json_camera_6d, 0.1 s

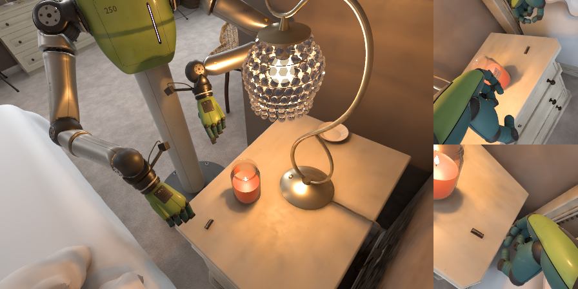R -100 204 717, 15 68 72, 81 34 -49, 0, tips 18 37 107, 19 56 108, 6 44 74, -10 40 66, -21 39 60. L -20 -25 855, 14 69 71, -30 -65 70, 25, tips 16 -19 107, 16 -75 108, 6 -43 73, -9 -40 65, -21 -39 59. Camera 1465, -15 -68 -71
{"right": {"position": [-0.100, 0.204, 0.717], "rotation": [0.573, -0.649, 0.501, 0.806, 0.336, -0.487], "gripper": 0.000, "thumb": [0.018, 0.037, 0.107], "index": [0.019, 0.056, 0.108], "middle": [0.006, 0.044, 0.074], "ring": [-0.010, 0.040, 0.066], "little": [-0.021, 0.039, 0.060]}, "left": {"position": [-0.020, -0.025, 0.855], "rotation": [-0.944, 0.309, -0.113, -0.297, -0.654, 0.695], "gripper": 0.025, "thumb": [0.016, -0.019, 0.107], "index": [0.016, -0.075, 0.108], "middle": [0.006, -0.043, 0.073], "ring": [-0.009, -0.040, 0.065], "little": [-0.021, -0.039, 0.059]}}

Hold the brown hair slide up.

{"right": {"position": [-0.056, 0.223, 0.735], "rotation": [0.575, -0.645, 0.503, 0.805, 0.333, -0.492], "gripper": 0.000, "thumb": [0.018, 0.037, 0.107], "index": [0.019, 0.056, 0.108], "middle": [0.006, 0.044, 0.074], "ring": [-0.010, 0.040, 0.066], "little": [-0.021, 0.039, 0.060]}, "left": {"position": [-0.020, -0.025, 0.855], "rotation": [-0.946, 0.307, -0.109, -0.293, -0.656, 0.696], "gripper": 0.029, "thumb": [0.016, -0.017, 0.107], "index": [0.016, -0.077, 0.108], "middle": [0.006, -0.044, 0.074], "ring": [-0.010, -0.040, 0.066], "little": [-0.021, -0.039, 0.059]}}
